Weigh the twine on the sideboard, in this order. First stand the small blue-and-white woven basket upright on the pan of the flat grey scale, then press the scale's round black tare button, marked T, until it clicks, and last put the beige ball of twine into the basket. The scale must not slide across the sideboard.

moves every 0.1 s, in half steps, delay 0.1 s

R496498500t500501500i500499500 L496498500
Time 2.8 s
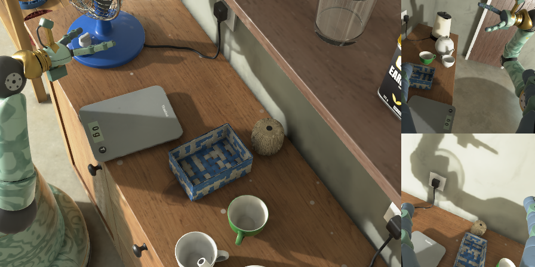C556 R460699435573517566567463436083t500451596i500549597e423746376 L439695503542514411415474455083t500550596i500451597e395744555

R510510498500502502500t500509500i500488500 L478496502500496500500
R530528494498502506500t500512500 L448494504500492500500
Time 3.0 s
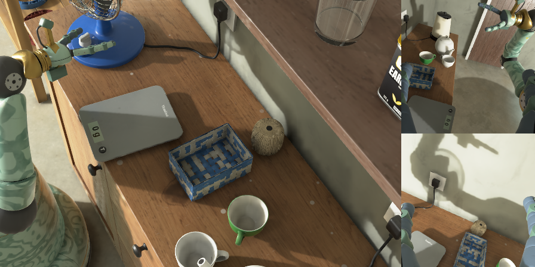C556 R460699435573517566567463435083t500451597i500548597e423746376 L439694503543515411415474455083t500550596i500451597e395744555

R548544492498506512500t500511500i500489500 L420492506500486500500
R560554490496512522500t500508499i500490499 L400490506500480500500
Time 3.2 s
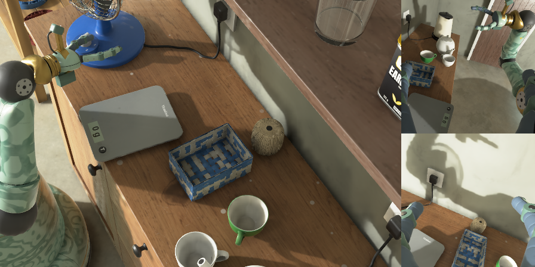C556 R467705434574521564567466434065t500462597i500537597e423749376 L430694504548515414418474450083t500550596i500451597e390744560

R564560488494516528500t500507500i500489500 L394488506500476500500
R566562486494516530500i500489500 L396488506500476500500
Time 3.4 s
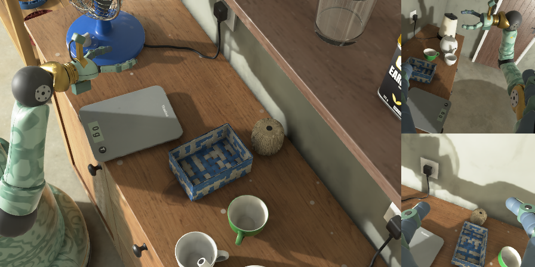C556 R474711432574531559567471431055t500466596i500531597e422750376 L418692505556515418423474442083t500550596i500451597e383742565

R568562486494516532500t500506500i500488500 L410490504500482500500
R568560488494516532500t500506500i500488500 L430494504500488500500
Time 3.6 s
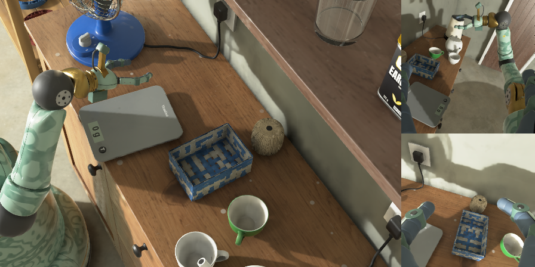C556 R480717431574538556566477429048t500468597i500527597e422749376 L410691505561515422426474437083t500550596i500451597e379741567

R570560488494516530500t500507500i500495500 L456496502500494500500
R570560488494516530500t500507500i500495500
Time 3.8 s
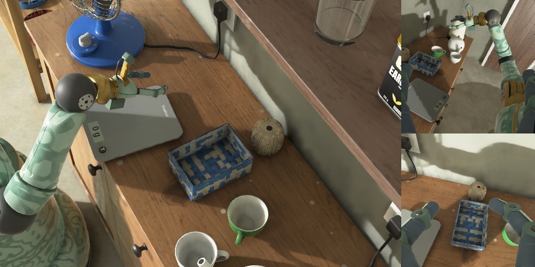C556 R490726429571551549563484424035t500473597i500519597e424745376 L403691505564515425429474435083t500550596i500451597e373738570

R568560486494516530500t500510500 L494498500
R568560486496516530500t500505499i500489497
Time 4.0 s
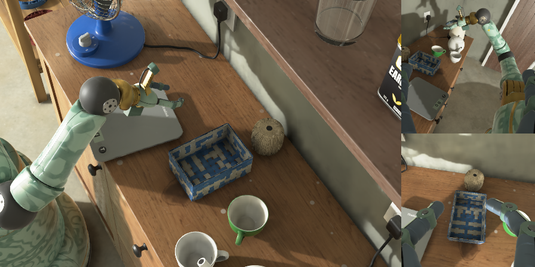C556 R496731428568558545561488422031t500476597i500519597e425743377 L403691505564515425429474435083t500550596i500451597e373738570

R568560488496516530500t500517494i500473487
R566560488494514528500t500506498i500492497
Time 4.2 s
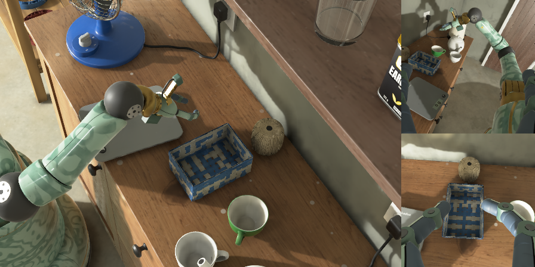C556 R506740426562568538556496417014t500484595i500508594e428734379 L403691505564515425429474435083t500550596i500451597e373738570

R562554488494512522500t500500501i500508502
R552546490498508514500
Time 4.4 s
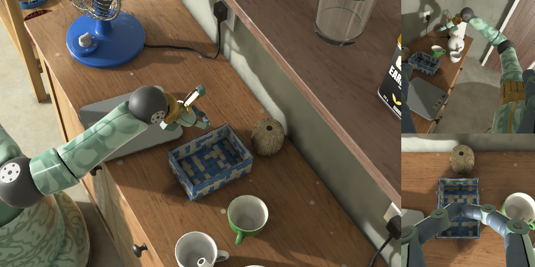C556 R511745425558573535553498415002t500489594i500502591e430731381 L403691505564515425429474435083t500550596i500451597e373738570

R534530494500504506500i500511504
hold
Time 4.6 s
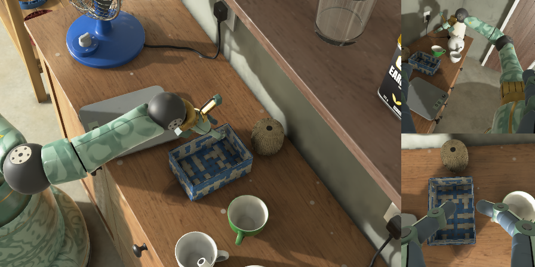C556 R518751423556576533551500414019t500484596i500514596e435725386 L403691505564515424429474435083t500550596i500451597e373738570

R498500500
R496498500500500500500
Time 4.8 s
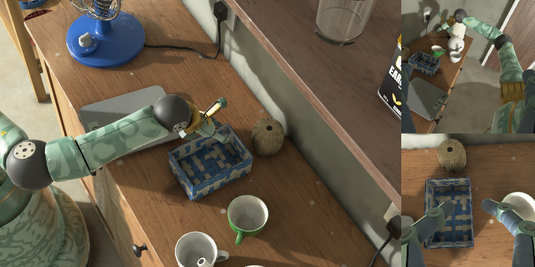C556 R518751423556576533551500414021t500484596i500516597e435725386 L403691505564515424429474435083t500550596i500451597e373738570

hold
hold
hold
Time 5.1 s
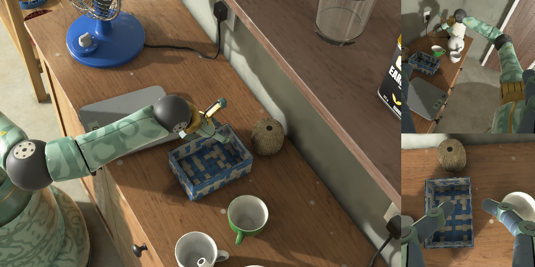C556 R518751423555576533551500414021t500484596i500516597e435725386 L403691505564515424429474435083t500550596i500451597e373738570

R494496500 L496498502
R492494500 L494498502
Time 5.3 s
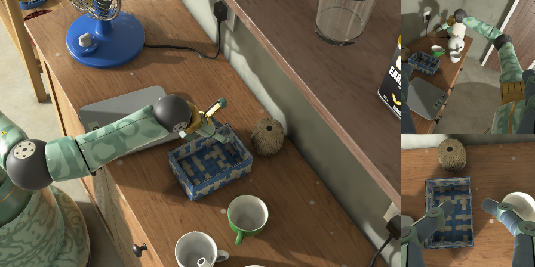C556 R518751423555576533551500414021t500484596i500516597e435725386 L403691505564515424429474435083t500550596i500451597e373738570

L494498502
hold
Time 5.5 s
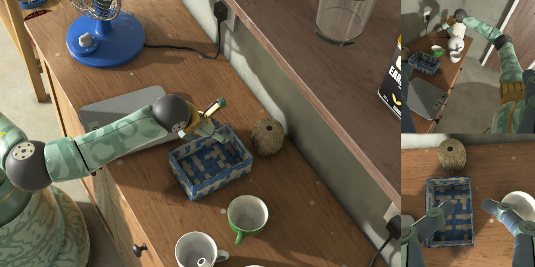C556 R517751423555576533551500414021t500484596i500516597e435725386 L403691506564515424429474435083t500550596i500451597e373738570

R496498502
L496498500
hold
R496506500e504504504 L498506502e500512500
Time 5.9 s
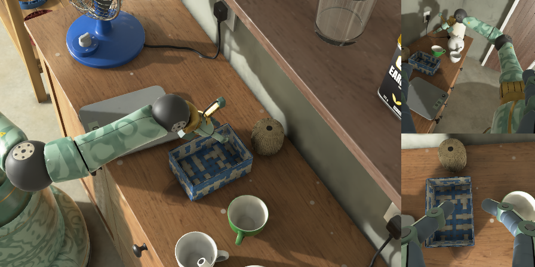C556 R517751423555576533551500414021t500484596i500516597e435725386 L403691506564515424429474435083t500550596i500451597e373738570

R498522502e504512506 L498522502e498526504
R498536502e502520506 L498538502e498538506
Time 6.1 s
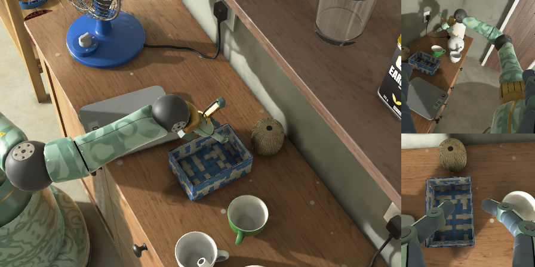C556 R517752423555576533551500414021t500484596i500516597e435727386 L403692506564515424429474435083t500550596i500451597e373740570

R498546500e502530504 L498548502e498548506
R496550500500500502500e502532504 L498550500e496550506
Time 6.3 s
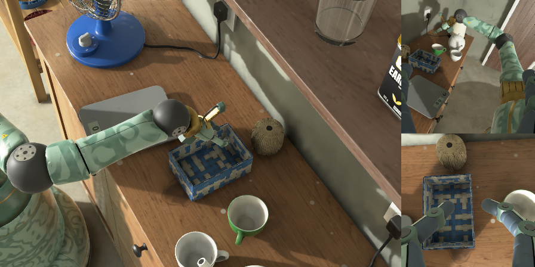C556 R518756423555576533551500414021t500484596i500516597e435728386 L403696506564515425429474435083t500550596i500451597e372743571

R496546500e502532504 L496546500e498546506
R496542500e502534502 L496544500e500544506
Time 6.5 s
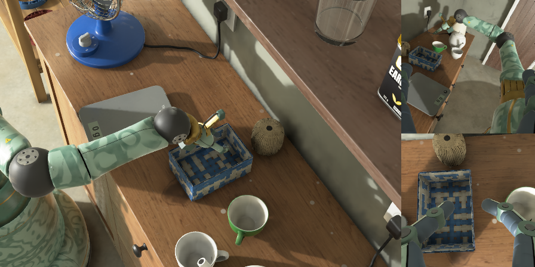C556 R518764423555577533551501414021t500484596i500516597e435734386 L403703506564515425429474435083t500550596i500451597e372751572

R496534500e502532502 L496536500e502536504
R496532500e502528502 L496532500e502534504
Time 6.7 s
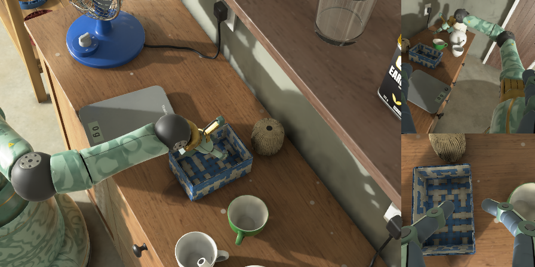C556 R518768423555577533551501414021t500484596i500516597e435738386 L403708506564515424429474435083t500550596i500451597e372755572

R496528500500500498500e500524502 L494530500e502530504
R496516500e500524504 L494520498e506522504
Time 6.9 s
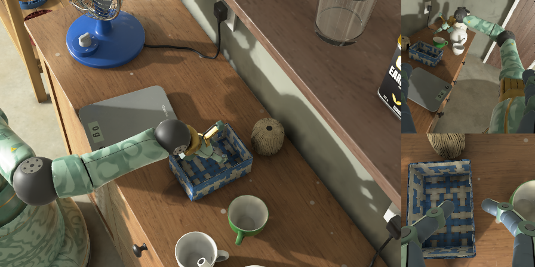C556 R518772423555577533551501414021t500484596i500516597e435741386 L403711506564515424429474435083t500550596i500451597e372758573

Re500512504
hold
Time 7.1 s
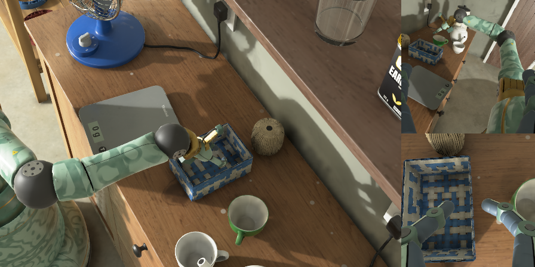C556 R518773423555577533551500414021t500484596i500516597e434742386 L403713506564515424429474435083t500550596i500451597e372759573

hold
hold
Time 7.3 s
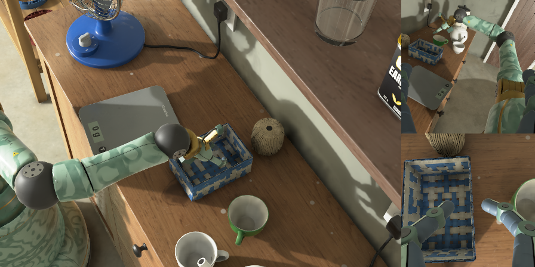C556 R518773423555577533551500414021t500484596i500516597e434743386 L403713506564515424429474435083t500550596i500451597e373758573

R496500500
R498510500
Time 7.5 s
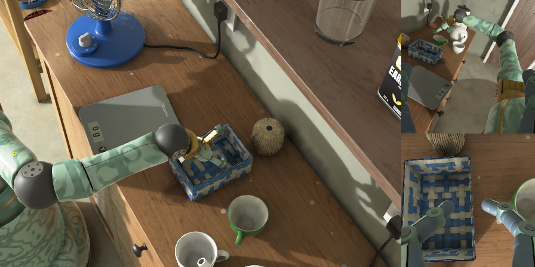C556 R517773423555577533551500414021t500484596i500516597e434743386 L403713506564515424429474435083t500550596i500451597e373758573

R504540502 L496500500
R510568506
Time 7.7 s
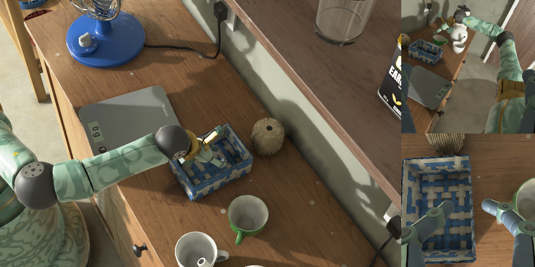C556 R518777424555577533551500414021t500484596i500516597e435744387 L403713506564515424429474435083t500550596i500451597e373758573

R512580506
R508580504
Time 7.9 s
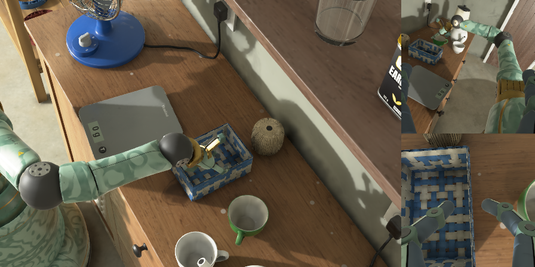C556 R520784424555577533551500414021t500484596i500516597e436744387 L403713506564515424429474435083t500550596i500451597e373758573

R502566500
R498546500
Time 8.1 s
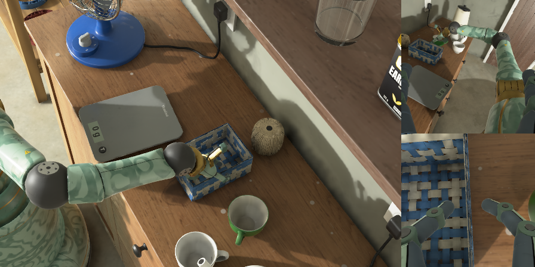C556 R521794424555577533551500414021t500484596i500516597e439747389 L403713506564515424429474435083t500550596i500451597e373758573

R496522500
hold
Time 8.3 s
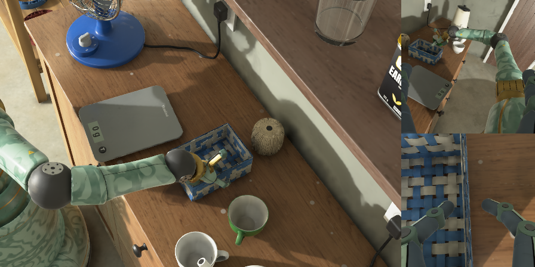C556 R521797424555577533551500414021t500484596i500516597e439748389 L403713506564515424429474435083t500550596i500451597e373758573

hold
Rt500502500i500498500
R498498500t500505500i500495500
hold
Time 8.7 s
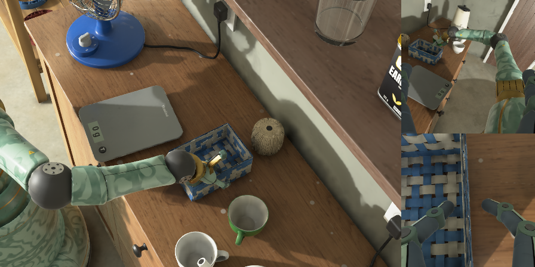C556 R521797424555577533551500414020t500485596i500515597e439748389 L403713506564515424429474435083t500550596i500451597e373758573

R496498502t500505500i500495500
Rt500505500i500495500
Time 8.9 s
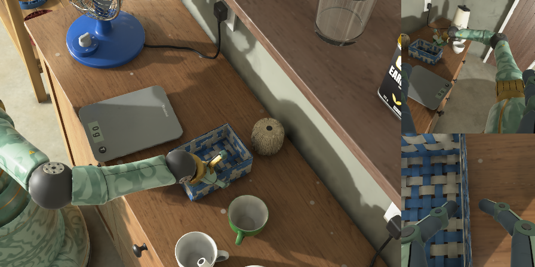C556 R521797424555577533551500414014t500487596i500512597e439748389 L403713506564515424429474435083t500550596i500451597e373758573

R496498500t500505500i500495500
Rt500505500i500495500
